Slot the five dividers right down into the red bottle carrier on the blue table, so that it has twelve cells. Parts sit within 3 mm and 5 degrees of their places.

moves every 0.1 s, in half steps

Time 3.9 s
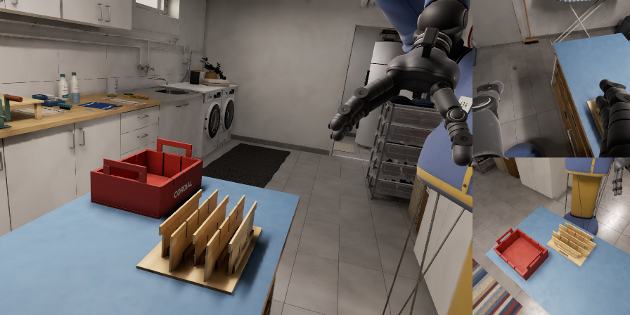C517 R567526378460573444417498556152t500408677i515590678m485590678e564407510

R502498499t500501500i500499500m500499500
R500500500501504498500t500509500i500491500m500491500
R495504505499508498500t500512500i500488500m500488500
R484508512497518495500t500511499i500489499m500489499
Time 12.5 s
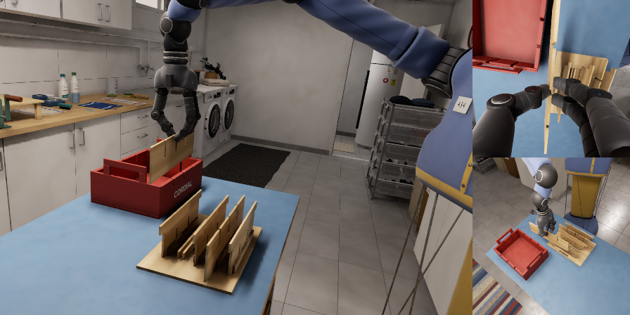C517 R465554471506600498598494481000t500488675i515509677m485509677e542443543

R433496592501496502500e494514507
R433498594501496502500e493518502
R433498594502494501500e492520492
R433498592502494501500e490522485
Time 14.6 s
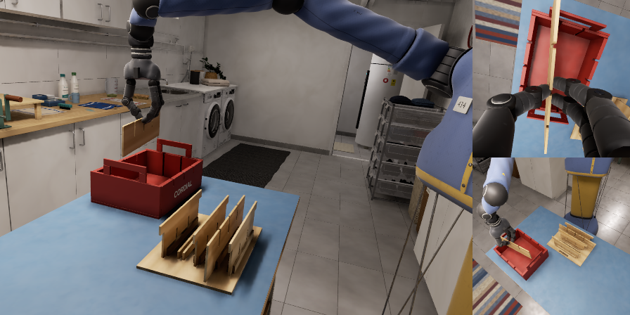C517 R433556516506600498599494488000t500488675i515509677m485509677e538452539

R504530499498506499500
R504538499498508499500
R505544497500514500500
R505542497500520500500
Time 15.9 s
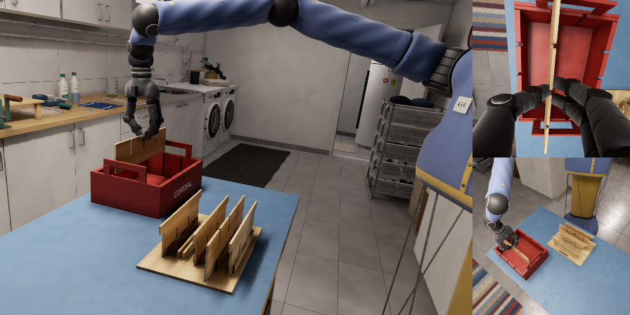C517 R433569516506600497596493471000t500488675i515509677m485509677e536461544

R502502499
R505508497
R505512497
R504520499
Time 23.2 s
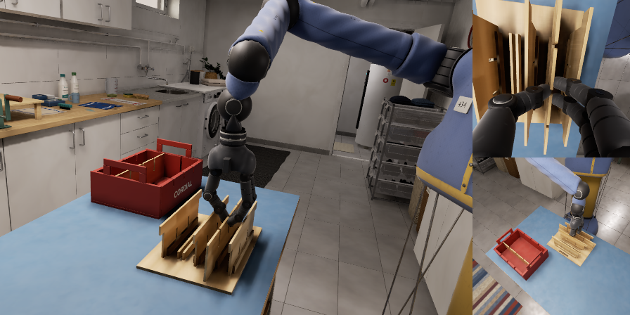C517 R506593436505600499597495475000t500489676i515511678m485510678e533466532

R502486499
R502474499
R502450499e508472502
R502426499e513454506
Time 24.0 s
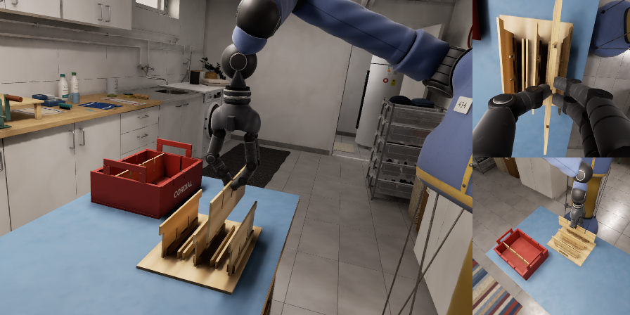C517 R506567436504600499597495475000t500489676i515510678m485509678e539450535

R474414534e532426513
R455436558501498498500e531436523
R442464575501496498500e517470536
R438488583501496498500e508496539
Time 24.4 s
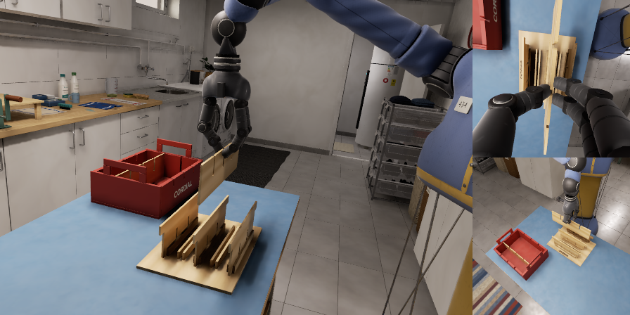C517 R498554447505600498597495477000t500489676i515510678m485509678e545437540

R433500585500496500500
R435500584502496501500
R438498583502496501500
R438496583502496501500
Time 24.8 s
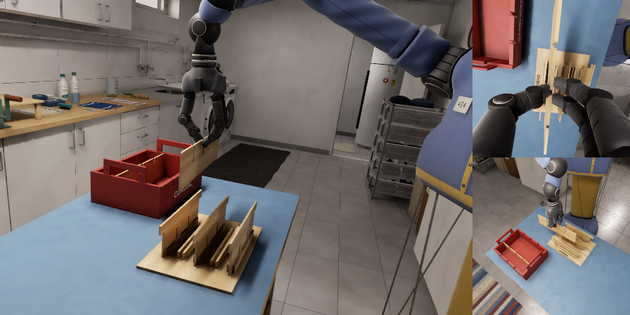C517 R484554465506600499598494479000t500489676i515510678m485509678e546438549

R437498584501494502500e502506523
R437498584e502506517
R435498584500496500500e495518517
R435498584500496500500e492526514
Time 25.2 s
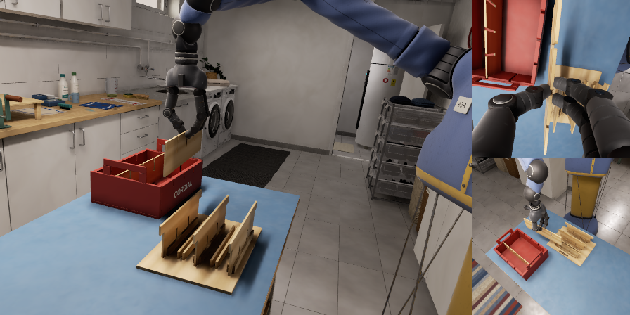C517 R472554481506600499598494482000t500489676i515510678m485509678e547439554

R435500584502496501500
R438498583502496501500
R438496581501496502500
R444496574501496502500
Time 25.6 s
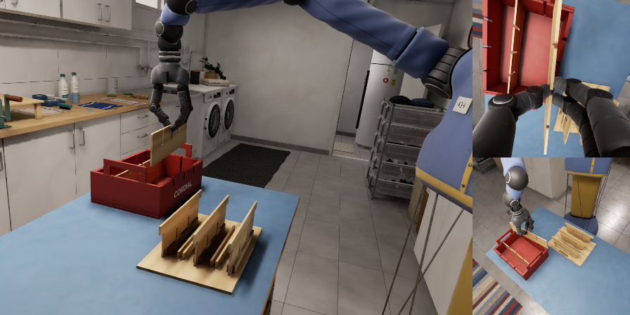C517 R458554499507600498599493485000t500489676i515510678m485509678e546443556

R459496557
R473496536502498501500
R488496515
hold
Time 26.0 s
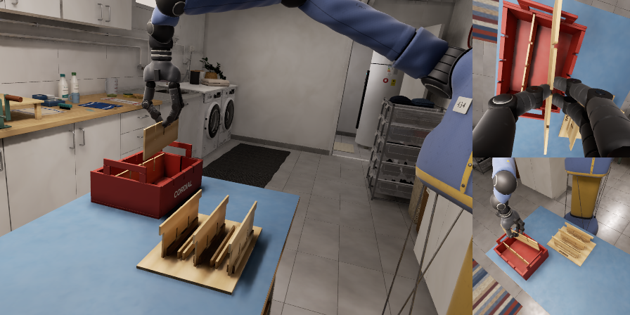C517 R450554511507600499599493487000t500489676i515510678m485509678e545444554

R505496497501500502500
hold
hold
R502506499
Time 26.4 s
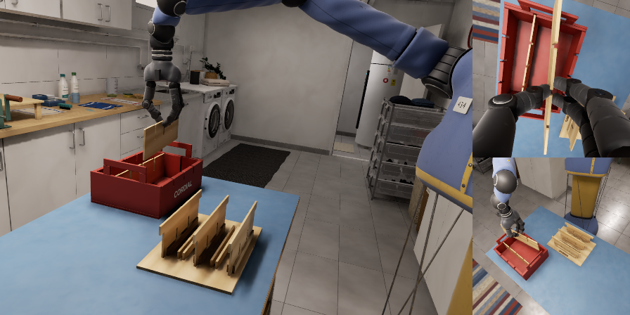C517 R450554511506600499599494487000t500489676i515510678m485509678e545444555

R503518497501500498500
R503532497501502498500
R503538497500506500500
R504540499499514502500e485532502
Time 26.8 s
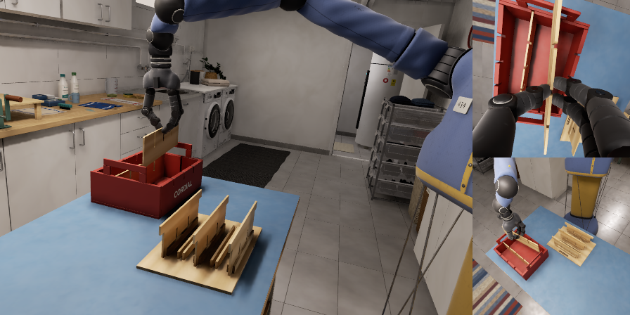C517 R450560511507600499599493486000t500489676i515510678m485509678e543448555

R504538499500520500500
R505530497500518500500
R503522497499512502500
R502510499499506502500
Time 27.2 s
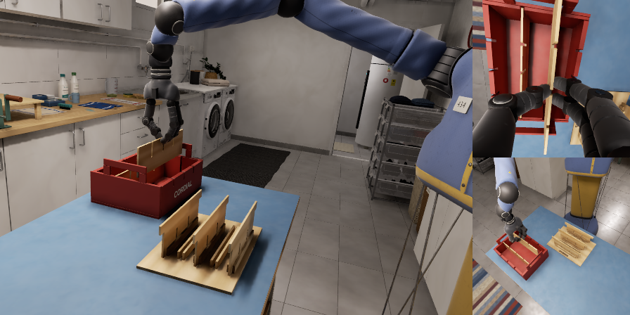C517 R450568510507600499596493475000t500489676i515510678m485509678e542452557

hold
hold
hold
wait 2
R505496497
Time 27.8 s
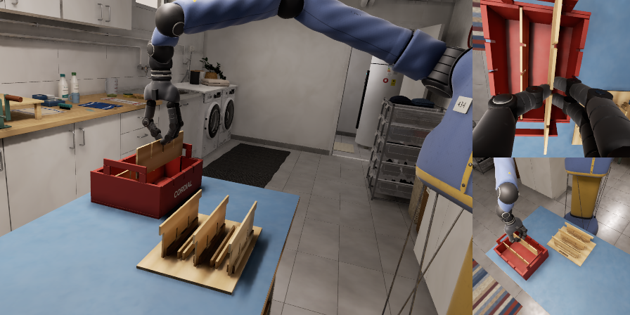C517 R450569511506600498596493473000t500489676i515510678m485509678e542453558

hold
hold
hold
R502502499500502500500
R502508499
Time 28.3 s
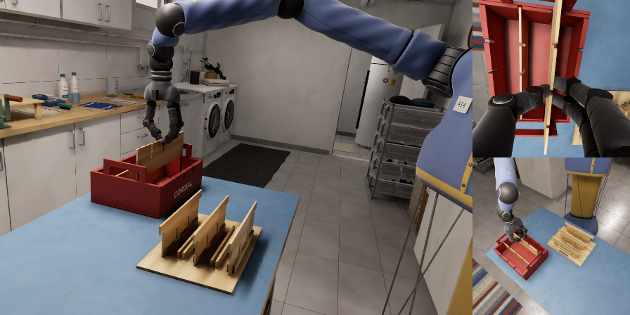C517 R450569510506600498596493473000t500489676i515510678m485509678e542453558

R502516499
R502522499
R502538499
R502552499
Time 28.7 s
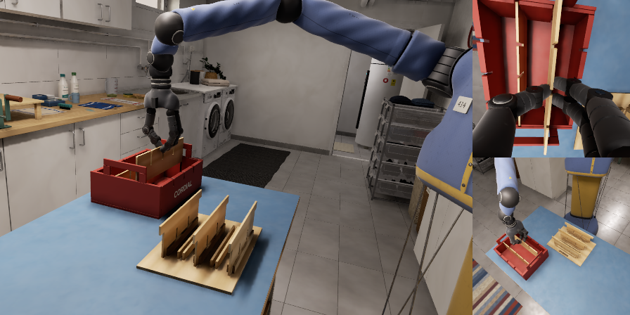C517 R450576511507600498596493472000t500489676i515510678m485509678e541457558

R502560499
R503558497500500500500
R504554499e484560500
R504544499e485556500
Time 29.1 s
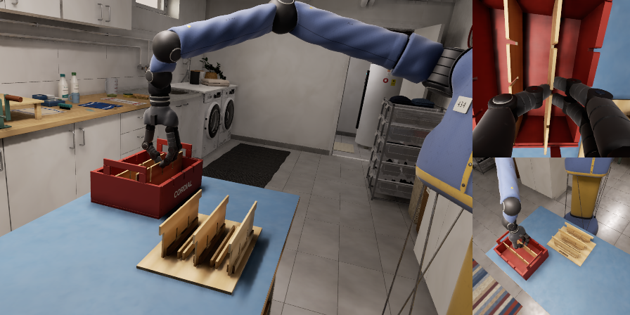C517 R450587510507600498596493472000t500489676i515510678m485509678e538465559

R504534499
R505520497
R502508499
R502500499
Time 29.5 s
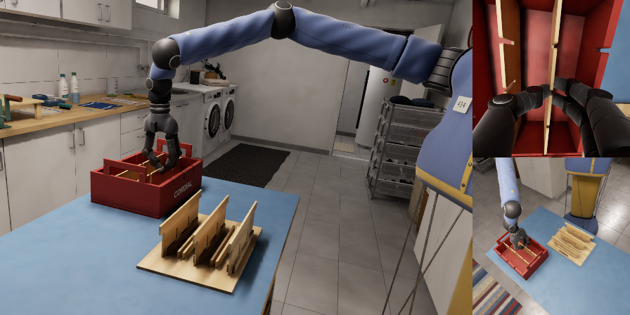C517 R450593511507600498596493472000t500489676i515510677m485509678e538470559

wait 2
Rt500510496i500492497m500492497
R504498499t500499500i500499500m500499500
Rt500498500i500501500m500501500
R502498499t500497500i500503500m500503500
R502496499t500497500i500504500m500504500
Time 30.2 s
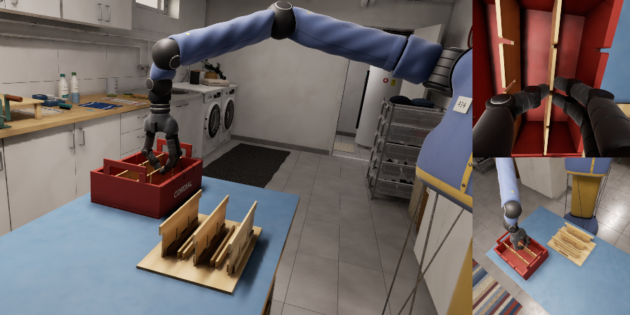C517 R450593511507600498596493472004t500485676i515513678m485512678e538470559

R502492499t500493500i500508500m500510500
R502478499t500490500i500510500m500511500
R502460499
R503430497
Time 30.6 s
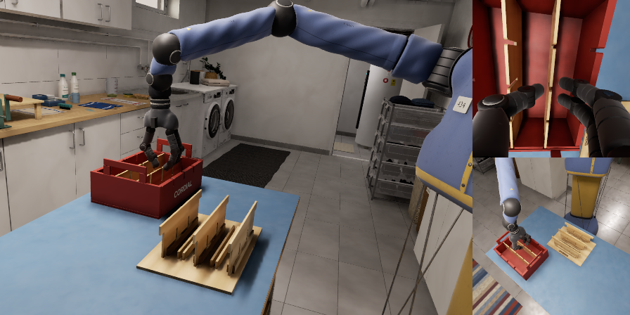C517 R450589511507600498596493472022t500477676i515521678m485522678e538468560

R504406493
R514402473496500501500
R524414449489500503500
R535448427482500505500e514488533
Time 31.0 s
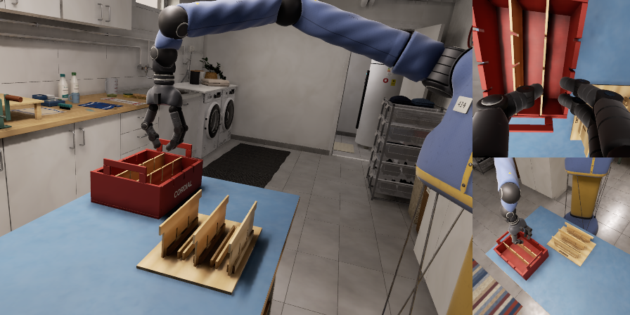C517 R453570503504600493596494473026t500475676i515523678m485523678e542458563

R541478410476498506500e512506541
R546496401474498505500
R547498397473498507500
R548500395473500507500
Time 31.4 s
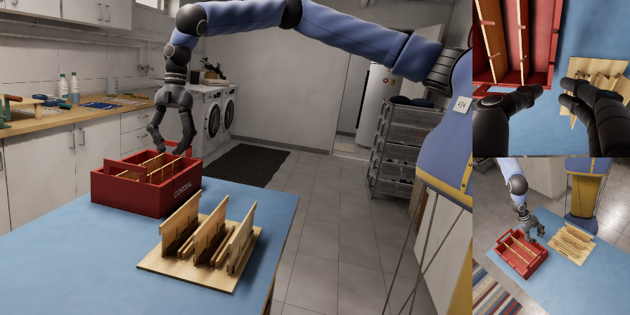C517 R461568483499597476597495475026t500475676i515523678m485523678e544460572

R547502397471500507500
R546506399471498507500
R545516403473498507500e498556529
R542528406473498507500e496560522
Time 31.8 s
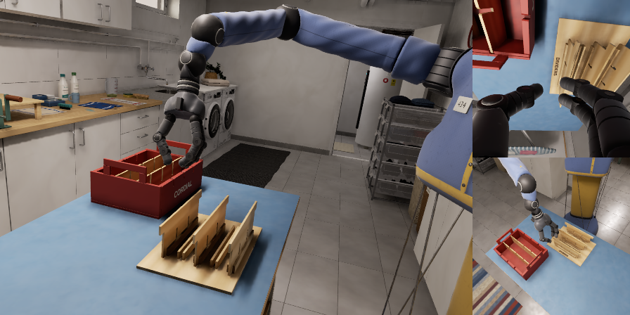C517 R470570462495591459597495477026t500475676i515523678m485523678e545469578

R539540411476500506500e494564515
R536550423478500506500e493568511
R534554430480500505500
R524548451484498504500
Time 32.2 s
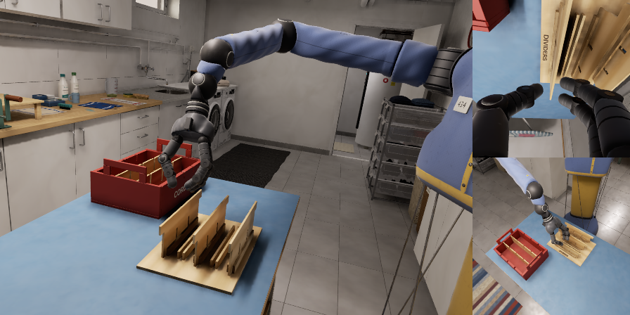C517 R475579448492585448597496477026t500475676i515523678m485523678e543481580

R517536467491500504500
R509518482495500503500
hold
R503500497498500499500
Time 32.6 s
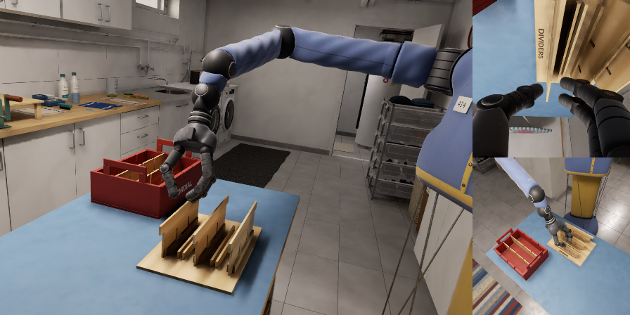C517 R477584443490583445597497478026t500475676i515523678m485523678e543486580

hold
R502500499t500503500i500496500m500496500
R501514496t500504500m500495500
R500530492t500504500i500495500m500495500
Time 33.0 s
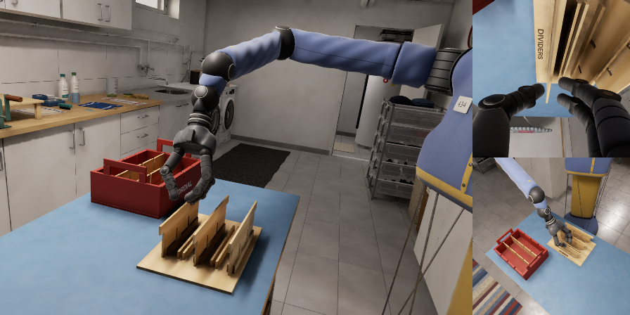C517 R477586443491583444597496478019t500478676i515520678m485520678e543487580

R500538492501500502500t500504500i500495500m500495500
R500534492t500504500i500495500m500495500
R503528497t500504500i500495500m500495500
R502518499t500504500i500495500m500495500
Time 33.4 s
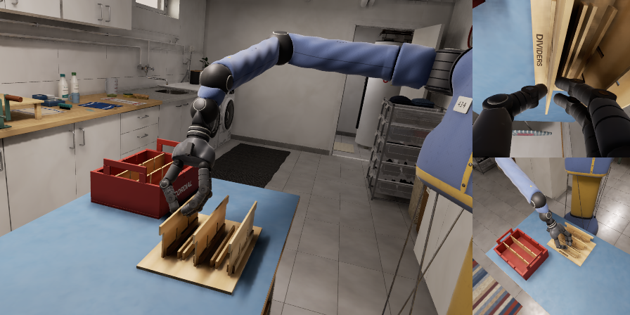C517 R477593442490583445597497478009t500483676i515514678m485514678e542491578

R502508499t500504500i500495500m500495500
R502504499t500504500i500495500m500495500
Rt500504501i500495500m500494500
Rt500502499i500498499m500497499
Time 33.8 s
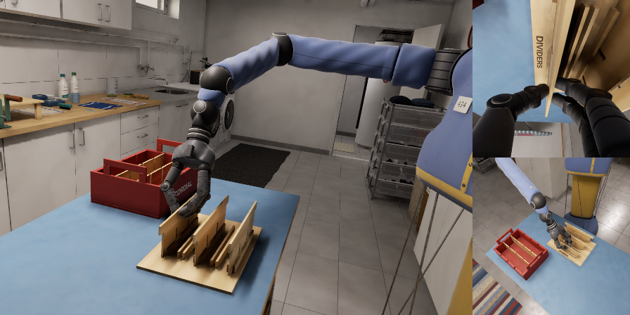C517 R477595442490583445597497478002t500486677i515511679m485510679e542492578

Rt500510495i500492496m500492496
Rt500518490i500487493m500487493
Rt500520490i500485493m500486493
Ri500485493m500485493
R502494499
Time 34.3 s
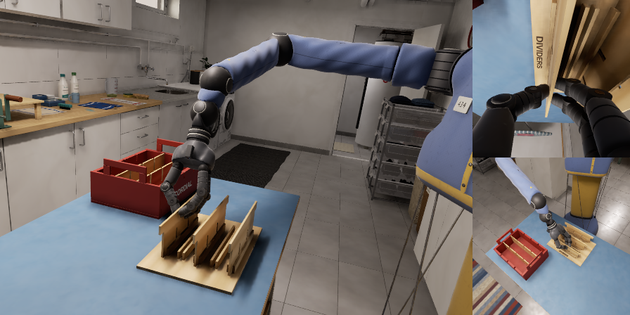C517 R477595442490583445597497478000t500487676i515509677m485509678e542493578

R502484499
R502470499
R501444496e502472501
R501418496e505454504
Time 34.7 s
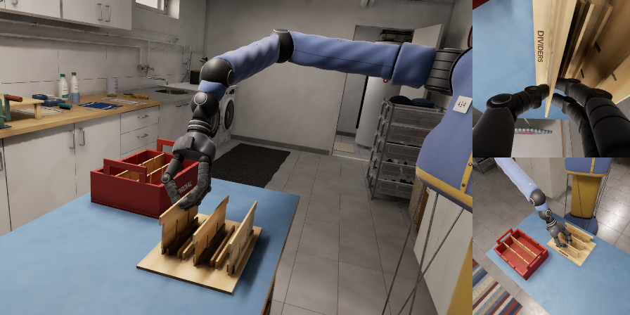C517 R477587442490583444597497478000t500487676i515509677m485509678e542489579

R501398496e507446504
R502390499e509444505
R498386508500504500500e513446512
R494396521500510500500e518454524
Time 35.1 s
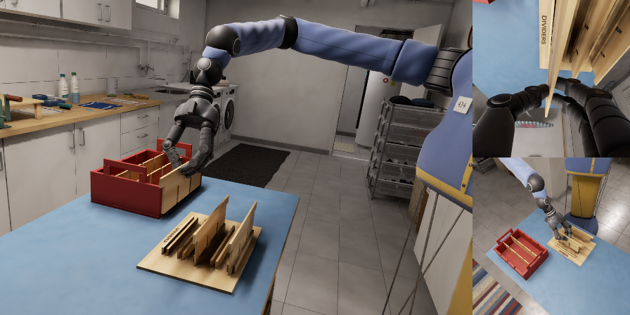C517 R476565443488582445597497475000t500487676i515509677m485509678e544477581

R486418542500522500500e523472537
R482446559500532500500e527484547
R481476569500536500500e527500551
R479488569499538502500e527502547
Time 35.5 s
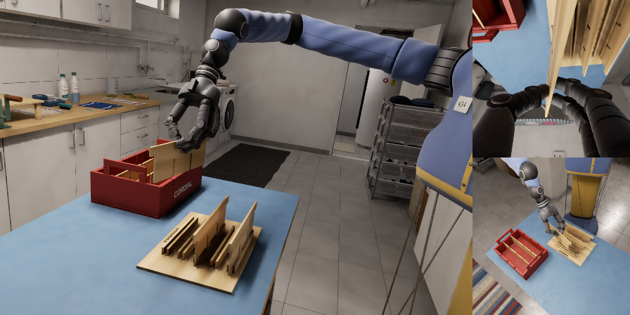C517 R472555456476582448589497455000t500487676i515509677m485509678e550472590

R479496569500538500500
R479498569500538500500
R477498568499538502500
R479498569499538502500
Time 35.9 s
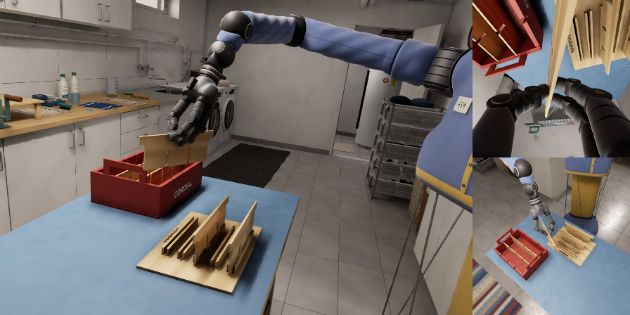C517 R467556471462582456573497432000t500487676i515509677m485509678e556474599

R479496569502538501500e519498528
R479496569502538501500e516498523
R478496566501538502500e515498521
R480498567501538502500e514500518
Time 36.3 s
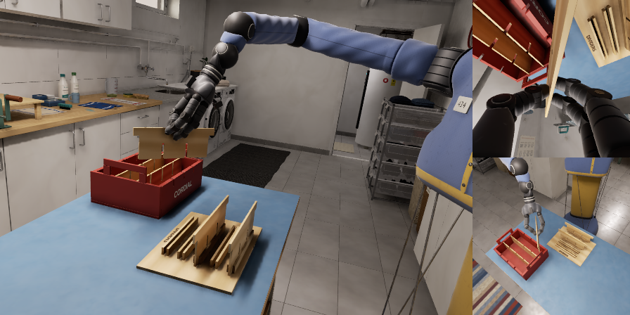C517 R462556487451581468552497415000t500487676i515509677m485509678e560473605

R479496569500538500500e512498516
R479496569500538500500
R477496568501538502500
R478498566501538502500
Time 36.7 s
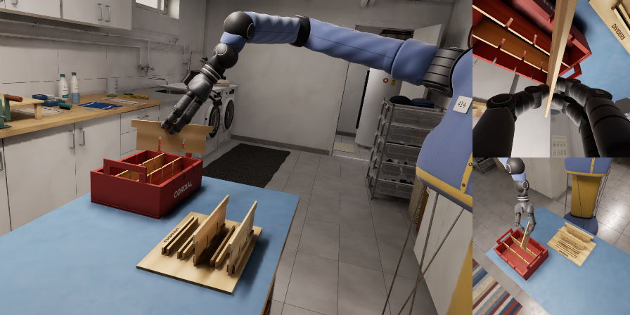C517 R457555502444581482527497404000t500487676i515509677m485509678e562473608

R478498565502538501500
R478498566500538500500e497496495
R477496568502538501500e497496495
R477496568501538502500e496496493
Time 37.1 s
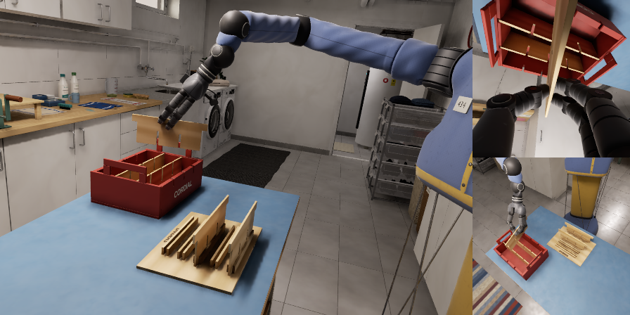C517 R452556515442581495504496400000t500487676i515509677m485509678e562472608

R478504566501538502500e491504489
R479514563502536501500e487508486
R485538546502528501500e487518488
R491558526502518501500e486528490
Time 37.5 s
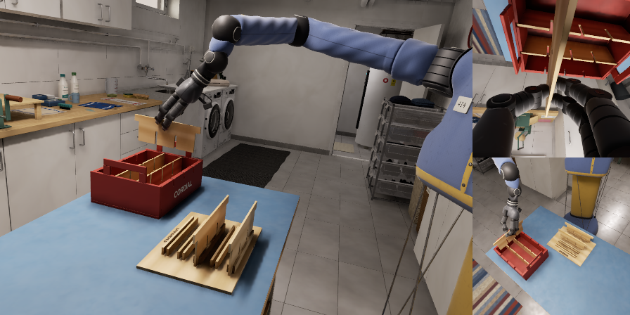C517 R447560529442581509479496402000t500487676i515509677m485509678e561473606

R497556510e489534495
R501540502e496526501
R504520499e498518501
Re499510502
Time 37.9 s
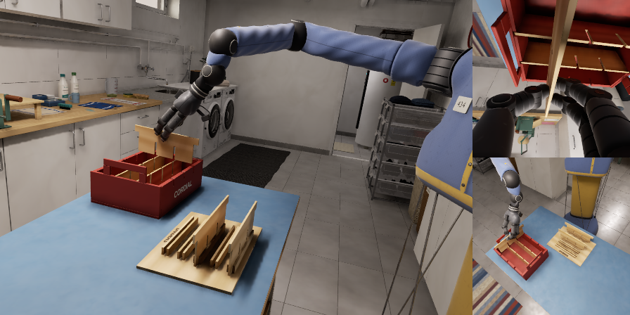C517 R447570530442581512476497403000t500487676i515509677m485509678e559477605

hold
hold
R502502499496500501500
R502508499
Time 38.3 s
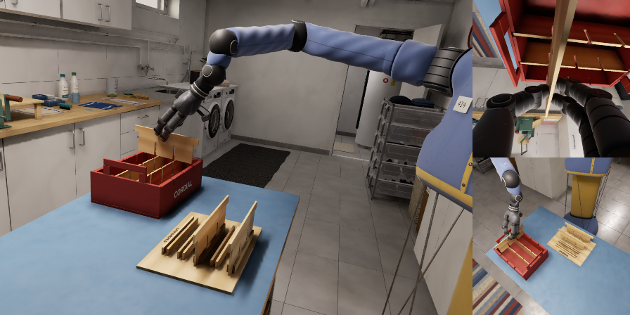C517 R447570530442581511476496403000t500487676i515509677m485509678e560478606

R504514499496500499500
R503516497498500499500
R503520497
R503522497
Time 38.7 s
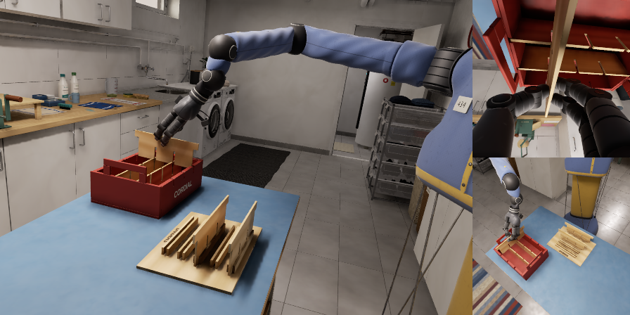C517 R447575530442581510476494403000t500487676i515509677m485509678e560480606

R503522497e495514496
R502520499e497508497
R507514498e498508499
R507506496
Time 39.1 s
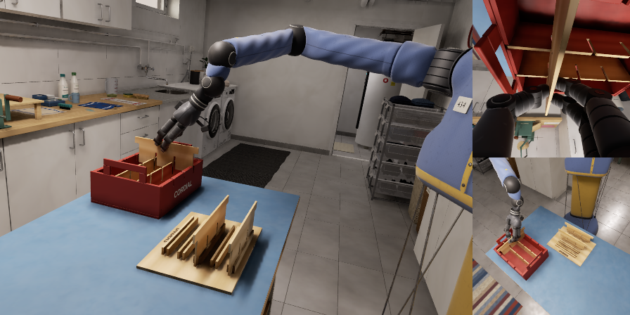C517 R447579530442581510476494403000t500487676i515509677m485509678e559482606

R507506498
R502510499501500498500
R500514500499500496500
R498518499499500496500
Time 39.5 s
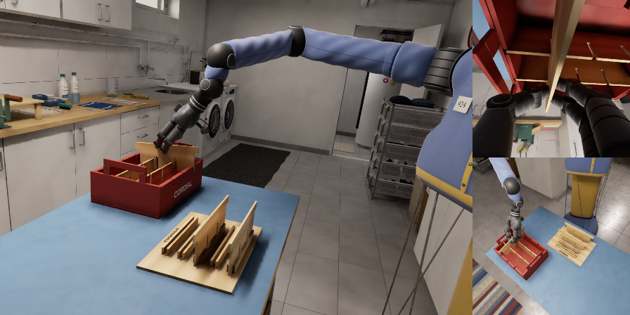C517 R447582530444582509475494403000t500487676i515509677m485509678e559483606

R498520499
R501522498500500500500
R502532501
R502544501
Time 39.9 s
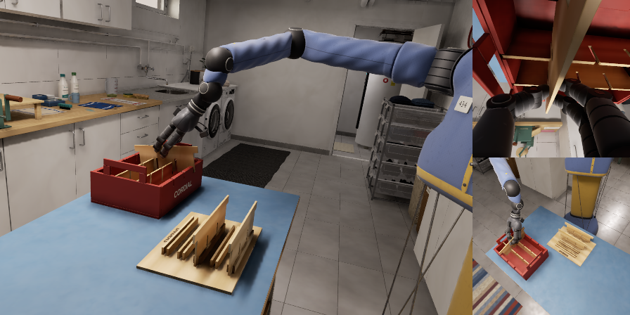C517 R447585530444582509475494403000t500488675i515509677m485509678e558485605

R502546501
R502544501
R502536501
R504532499e497514497
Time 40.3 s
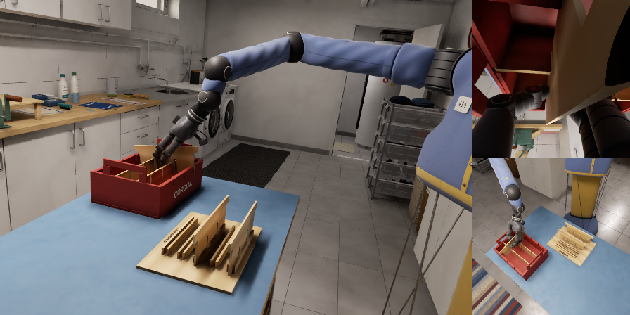C517 R446591530444582509475494403000t500488675i515509677m485509678e557489605

R504526499
R502522499
hold
hold
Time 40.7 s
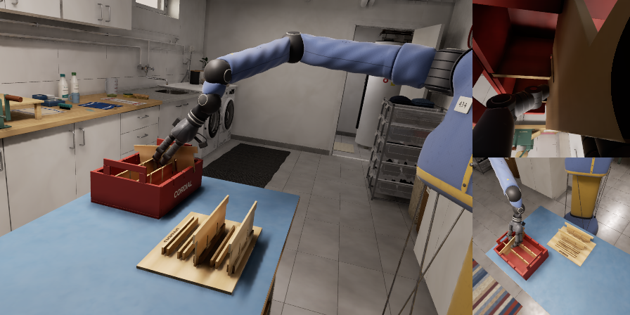C517 R446593530444582509475494403000t500488675i515509677m485509678e557489604

hold
R504510499t500514494i500489496m500488495
R504504499t500505498i500496498m500496498
R502502499t500499500i500501500m500501500
R502500499t500498500i500502500m500502500
R502496499t500497500i500503500m500503500
